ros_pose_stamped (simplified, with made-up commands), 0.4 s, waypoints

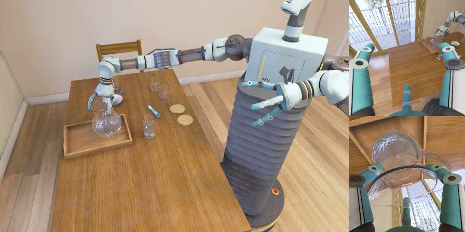R 431 -774 193, 32 -6 -94, 94 14 31, 109, tips 0 -66 147, 49 24 148, -60 33 148. L 434 -23 518, 50 -79 -35, -70 -61 39, 142, tips 0 82 147, 71 -41 147, -71 -41 147. Camera 1119 88 1012, -66 -39 -64, -52 86 0
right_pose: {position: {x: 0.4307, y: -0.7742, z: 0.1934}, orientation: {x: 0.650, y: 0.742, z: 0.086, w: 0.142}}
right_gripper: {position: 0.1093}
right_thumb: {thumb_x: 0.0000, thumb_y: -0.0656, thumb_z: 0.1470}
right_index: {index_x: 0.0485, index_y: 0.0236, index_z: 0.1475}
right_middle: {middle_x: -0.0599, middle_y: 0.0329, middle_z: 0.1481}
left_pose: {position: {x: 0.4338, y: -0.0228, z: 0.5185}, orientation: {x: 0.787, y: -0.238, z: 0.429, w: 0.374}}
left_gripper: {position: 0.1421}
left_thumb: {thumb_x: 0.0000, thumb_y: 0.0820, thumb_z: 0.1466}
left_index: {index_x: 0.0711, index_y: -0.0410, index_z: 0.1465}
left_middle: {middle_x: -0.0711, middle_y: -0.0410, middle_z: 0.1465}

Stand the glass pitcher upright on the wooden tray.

right_pose: {position: {x: 0.4295, y: -0.7728, z: 0.1990}, orientation: {x: 0.652, y: 0.740, z: 0.104, w: 0.128}}
right_gripper: {position: 0.0945}
right_thumb: {thumb_x: 0.0000, thumb_y: -0.0401, thumb_z: 0.1466}
right_index: {index_x: 0.0154, index_y: 0.0087, index_z: 0.1388}
right_middle: {middle_x: -0.0271, middle_y: 0.0156, middle_z: 0.1491}
left_pose: {position: {x: 0.4330, y: -0.0216, z: 0.5187}, orientation: {x: 0.786, y: -0.237, z: 0.430, w: 0.375}}
